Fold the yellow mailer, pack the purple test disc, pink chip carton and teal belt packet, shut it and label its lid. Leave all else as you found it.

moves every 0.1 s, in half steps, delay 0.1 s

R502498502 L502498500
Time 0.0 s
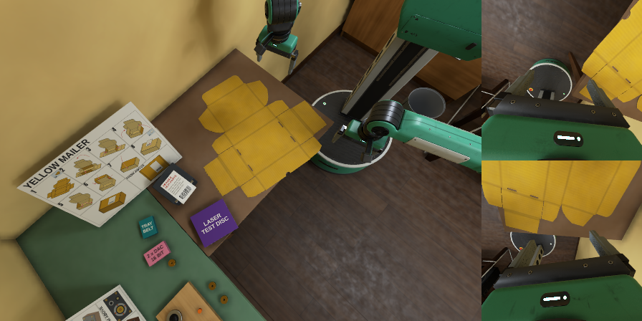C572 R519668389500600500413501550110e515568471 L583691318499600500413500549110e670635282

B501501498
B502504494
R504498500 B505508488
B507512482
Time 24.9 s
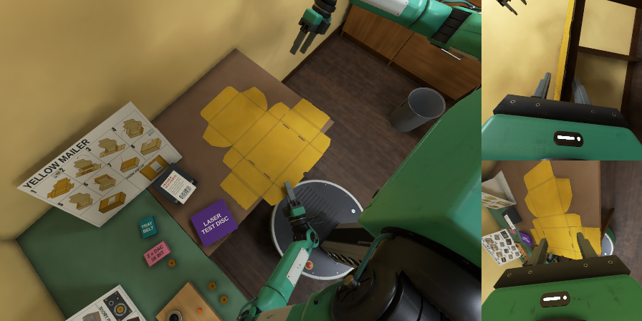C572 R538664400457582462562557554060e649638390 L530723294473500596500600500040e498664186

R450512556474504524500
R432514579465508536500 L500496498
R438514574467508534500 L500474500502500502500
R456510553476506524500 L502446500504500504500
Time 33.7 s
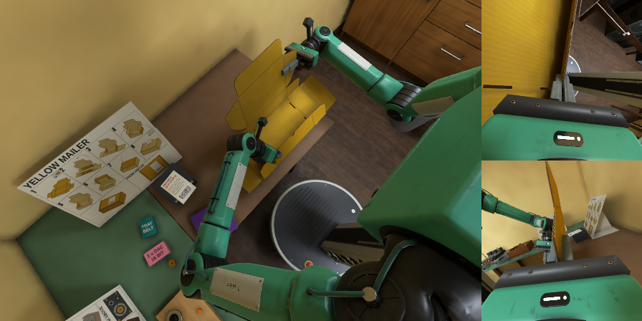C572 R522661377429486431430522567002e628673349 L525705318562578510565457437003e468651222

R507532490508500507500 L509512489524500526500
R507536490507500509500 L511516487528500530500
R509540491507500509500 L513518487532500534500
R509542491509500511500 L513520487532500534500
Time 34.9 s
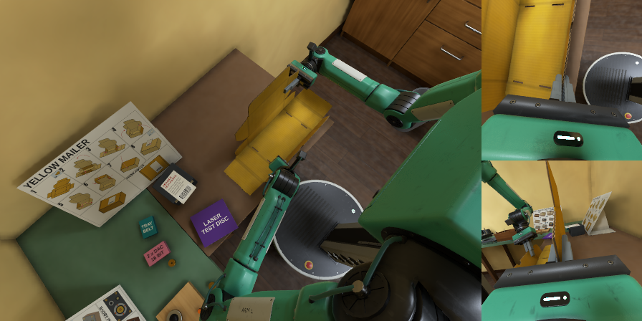C572 R527681373431485429428500569002e627675344 L530714312515582555569531434003e479657200

hold
hold
hold
L500504500498502498511
hold
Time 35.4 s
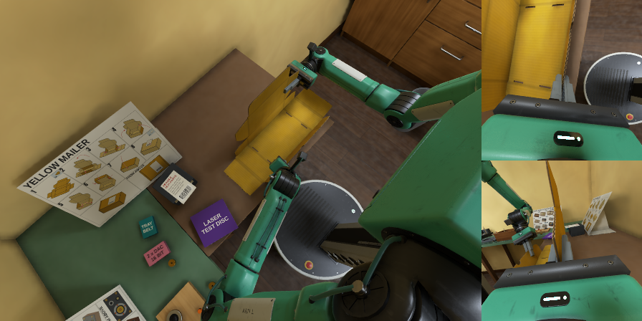C572 R527681373431485429428499569002e627675344 L530714312514582555569532435003e480658199

hold
hold
hold
hold
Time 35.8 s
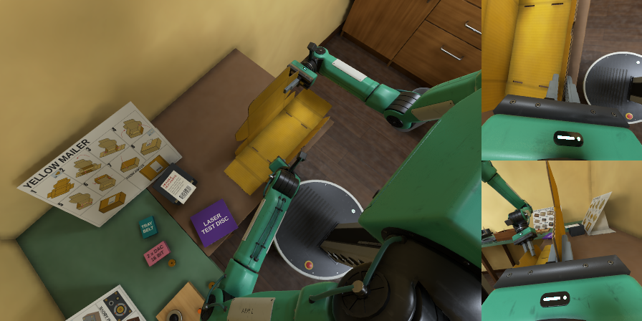C572 R527681373431485429428499569002e627675344 L530715312515582555568531434014e479658200

hold
hold
L499484490500498500500
L494460473498496500500
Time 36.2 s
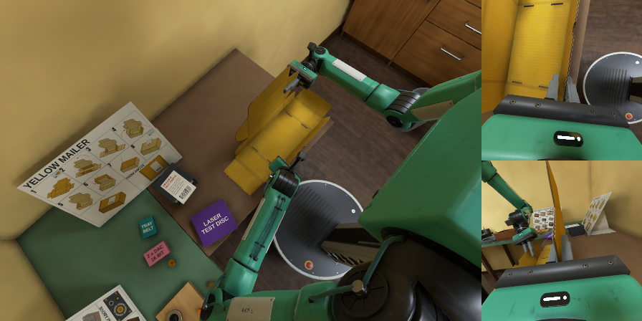C572 R527681373431485429428499569002e627675344 L530715312516582555568531434014e479657200

L490440449494492500500
L486432423488486497500
L489456407482472495500
L491498401477458490500
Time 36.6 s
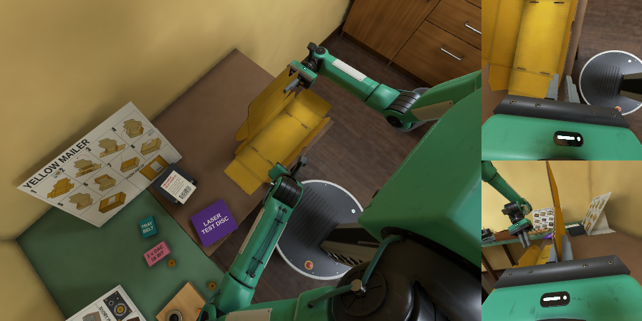C572 R526681373431485429428499569002e627675344 L527703300512585551574526438014e477653192

L494538419475454488500
R500504498 L491560453479460490500
L485554491483466491500
L475532516487468491500e508520525
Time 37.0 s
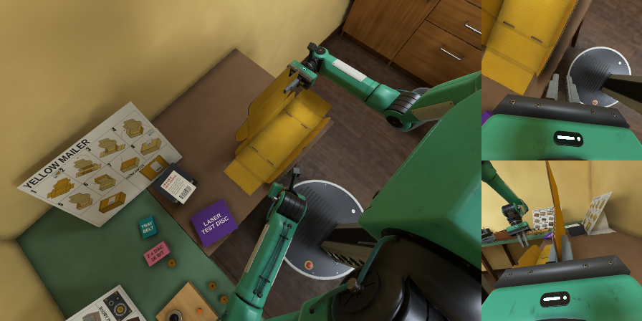C572 R526681373431485429428499569002e627675344 L526711287505592540591512460014e482652182

L463510533489466491500
L454500547489462491500
L454496557487456489500
L457496563485452487500
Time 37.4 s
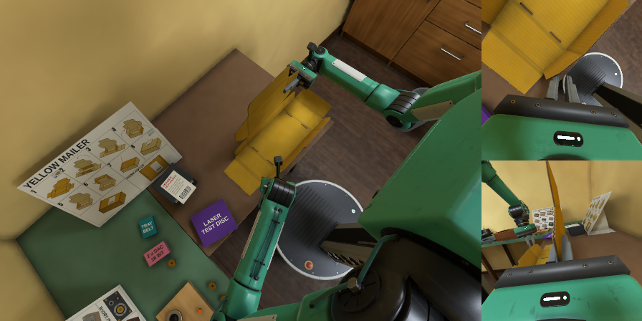C572 R526681373431485429428500569002e627675344 L518713294503595532599502485014e483656188

L469496570489450485500
L486498577495450486500
L510502575497454488500
L529504568497460488500
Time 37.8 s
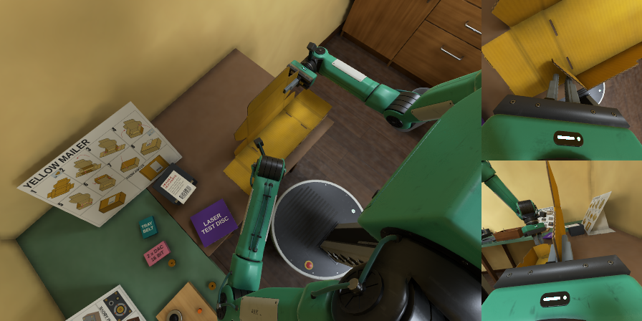C572 R526681373431485429428500570002e627675344 L513713309503596526598492520014e488664202

L546508558497464488500
L559512540495466486500
L566514525493468485500
L566516507491472487500
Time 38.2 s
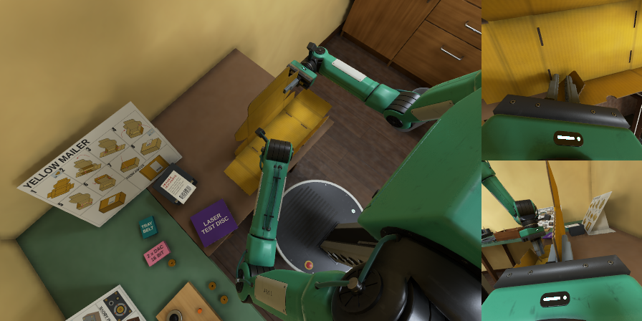C572 R526681373432485429428500569002e627675344 L522715320506597524588484545014e499672215

L555514494493478489500
L541512485496486494500
L525506486500492498500
hold
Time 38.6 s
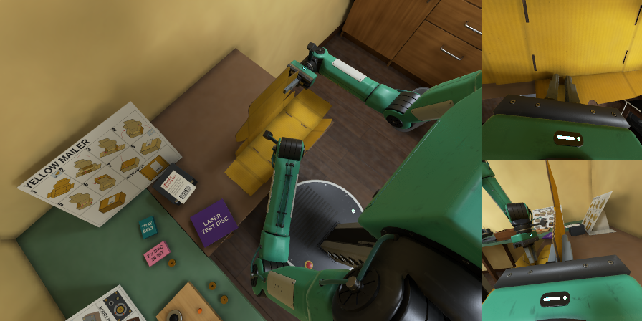C572 R526681373432485428428499569003e627675344 L532717319508597521579481558013e509676217

hold
hold
hold
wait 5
L476492504506500498500
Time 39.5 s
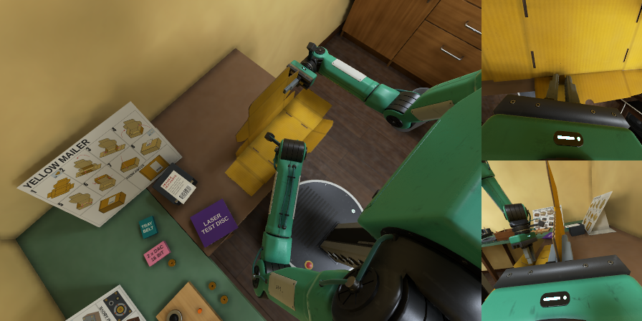C572 R526681373432485428428499569002e627675344 L533718319508597521579481559014e511676216

L429478515518496497500e458484477
L387470512532494496500
L368472494541496493500
L370480472541500489500
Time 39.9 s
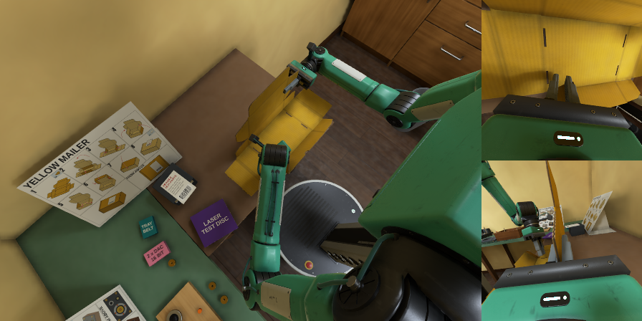C572 R526681373432485428428500569002e627675344 L517714321510593536577470557014e504674211

L368488462539502487500
L370494466535502487500
L369498478531502486500
L379498507523502488500
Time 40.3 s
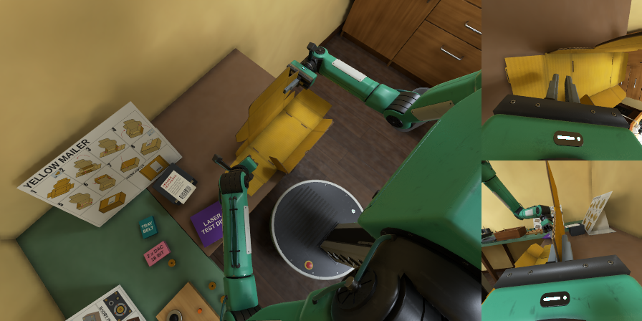C572 R526681373432485428428499569002e627675344 L490712314519579559573449545014e491663191

L398500547515502491500
L444500574513504491500
L506500579517510485500
L557500544517510483500
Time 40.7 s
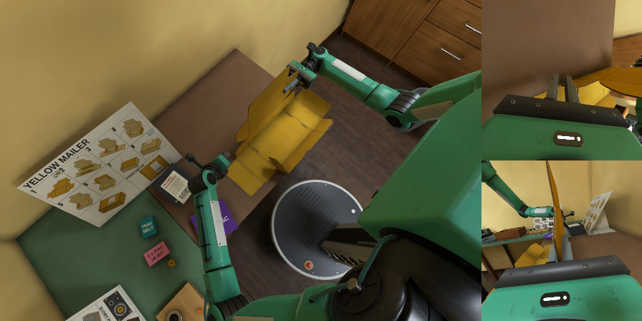C572 R526681373432485429428500569002e627675344 L472712324526569567570438536014e483659196

L585498484
L600500451
L605498460
L605500492500500504500
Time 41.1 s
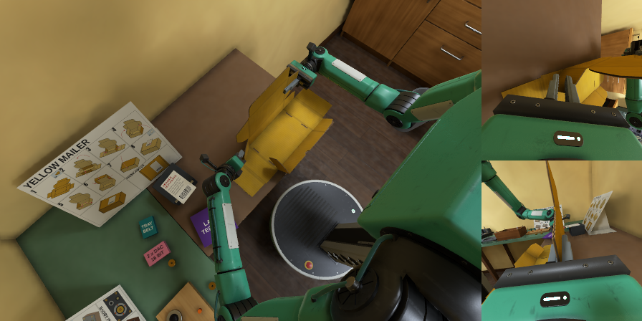C572 R526681373432486428427499569003e627675344 L490712322533563570567432530014e489662194

L596500525497498510500
L581500550495494518500
L559500565492488527500e576550562
L537500569491482537500e589552575
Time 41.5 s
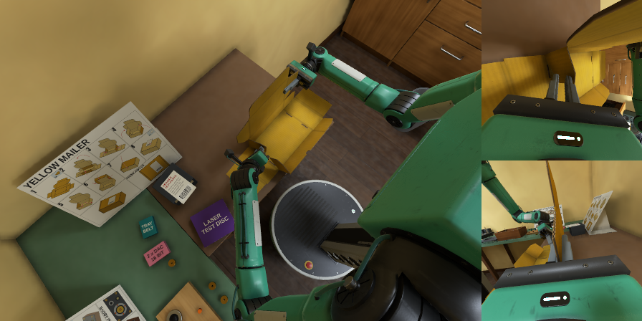C572 R526681373432486428427500569003e627675344 L508713328524568570572440534014e499668195

L513500567489478543500
L494498558487476543500
L481496545485476537500
L480498527486482527500
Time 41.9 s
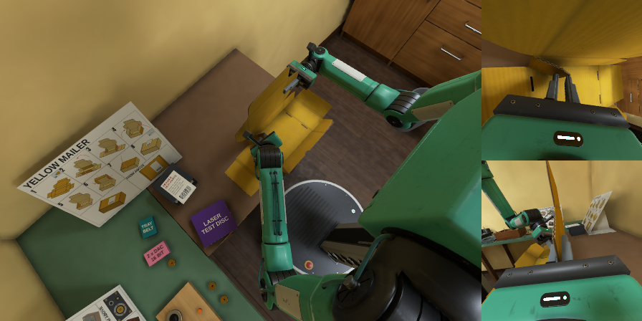C572 R526681373432485429428500569002e627675344 L509713341493576565580465550014e516677211

L489498511
hold
hold
hold
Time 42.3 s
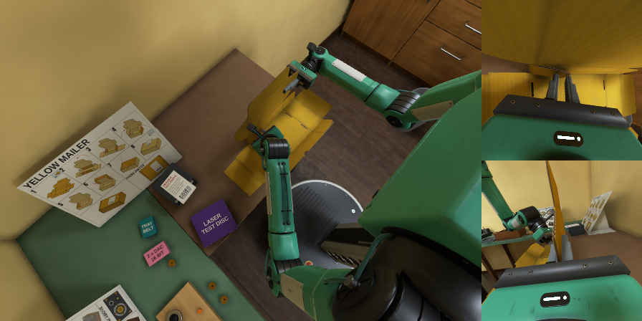C572 R526681373431486429428500569002e627675344 L507712343483578560579475556014e521679218

hold
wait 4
L505500488505506488500
L512502467511520465500
L516500451514528447500
